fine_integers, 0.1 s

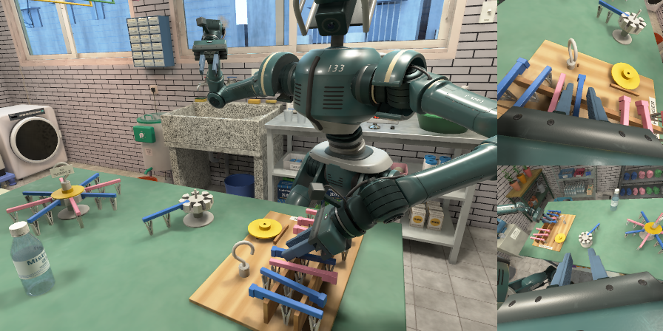R 310 -289 391, 56 56 -61, 71 -71 0, 30. L 499 227 71, 35 -67 -65, -89 -46 0, 26. Base. Camera 896 559 462, -61 -70 -37, -74 67 -4
31000,-28937,39115,-23636,-9766,-11554,3040,49946,22654,7127,21540,-13011,9888,2587,0,0,0

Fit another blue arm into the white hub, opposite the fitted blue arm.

30993,-28931,39113,-23633,-9764,-11552,3040,49976,22755,7127,21465,-13094,9854,0,1,5,-2
